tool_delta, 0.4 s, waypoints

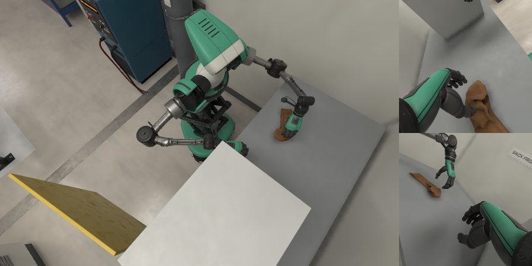R 170 1027 341, 37 93 -3, 93 -37 -6, 32, tips 15 23 124, 21 70 125, 4 70 125, -13 71 122, -27 72 109. L 469 1087 497, 7 99 14, 40 -16 90, 65, tips 15 -8 125, 21 -87 126, 4 -89 125, -13 -89 122, -28 -89 109. Base. Camera 1993, -5 91 40, 100 5 0

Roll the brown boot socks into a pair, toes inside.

R500500500500500500501t500500500i500500500m500501500r500501500l500501500 L501463538477500502498t500501500i500500500m500502500r500501500l500500500 B500500500
